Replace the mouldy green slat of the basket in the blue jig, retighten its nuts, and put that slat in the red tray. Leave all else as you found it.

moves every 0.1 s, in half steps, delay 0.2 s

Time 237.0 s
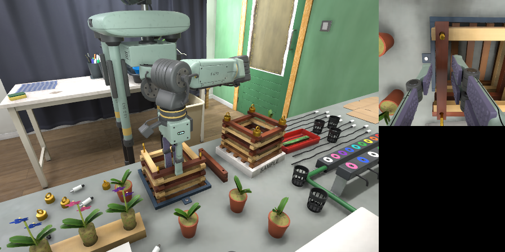C528 R491593366500600500453500588028e543546439

R511440511502486500500
R526448524500472498500
R549458544500446498500
R569470563500424500500
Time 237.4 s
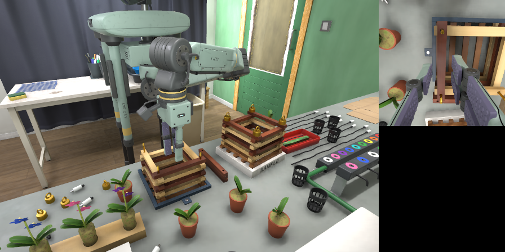C528 R492581367500600500450499587028e541540440

R584486574500408500500
R584500576500404500500
R580522572502402500500
R569546563502404500500e515512589
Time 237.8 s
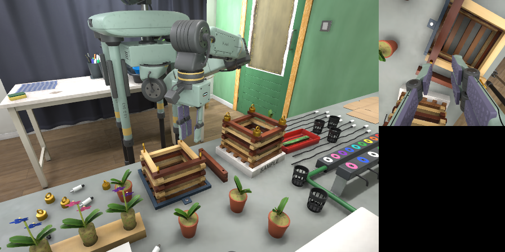C528 R504575378500600500416500554028e544534457

R554574548502406500500e519536565
R537592533500412500500e516536549
R519590519500432500500
R509576509500454500500
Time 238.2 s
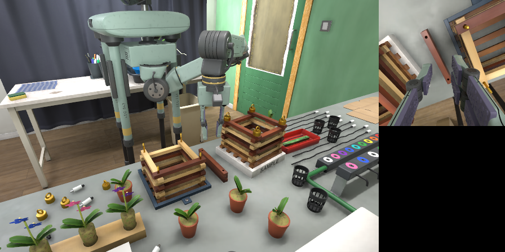C528 R519583391500600500401500488028e548536476

R502550502500478500500
R500530500
R500512500
hold
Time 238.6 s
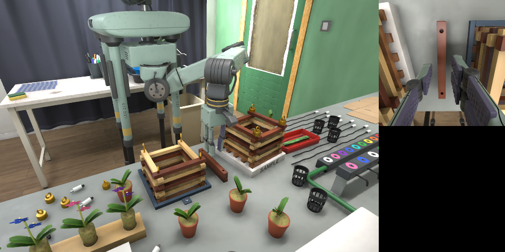C528 R521599394500600500411500454028e549540480

hold
hold
R500526498
R500550498
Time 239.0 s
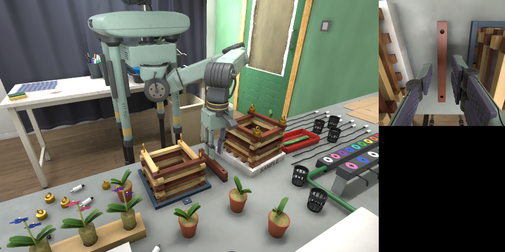C528 R521601394500600500411500454028e550541480

R500554500
R500538500
hold
R500506500
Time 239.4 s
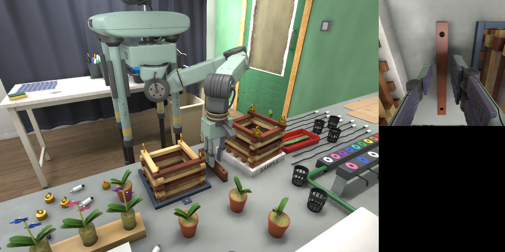C528 R522609394500600500411500454028e551544479

hold
R500500500500500500481
hold
hold
hold
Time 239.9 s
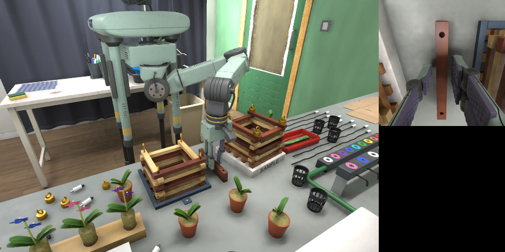C528 R521611394500600500411500454027e551545479

hold
hold
hold
R500500500500500500494
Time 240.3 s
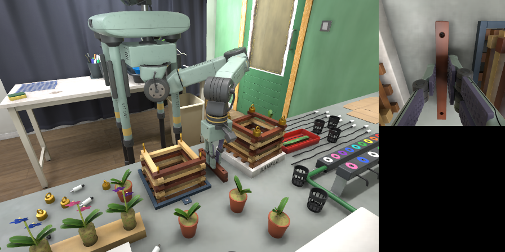C528 R521611394500600500411500454015e551545479

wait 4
R500486500
R500466500500502500500
R498428500500512500500
R492396501500528500500
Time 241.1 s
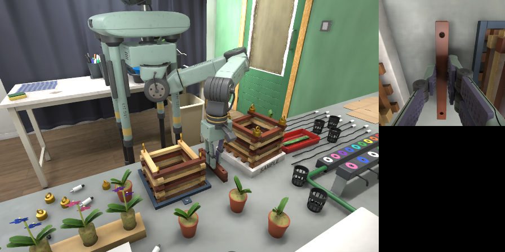C528 R521610394500600500411500454015e551544479

R480378502500554500500
R464374501500578500500
R442390500502590500500
R418410502502596500500
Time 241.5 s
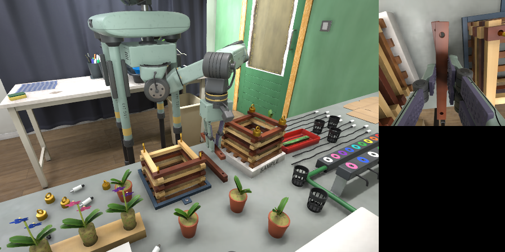C528 R520591394500600500404500472015e549538479

R392448502502600500500
R376482503500600500500
R368512504502598500500
R374528504500590502500
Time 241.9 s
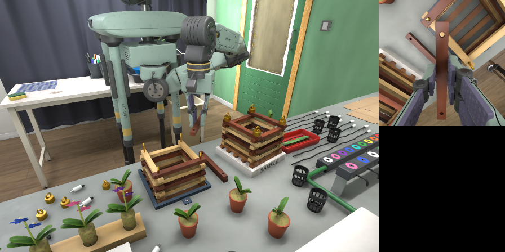C528 R504572394500600500407500536015e547535470

R400542502500570502500
R434550501500544502500
R466544501500522502500
R488528501
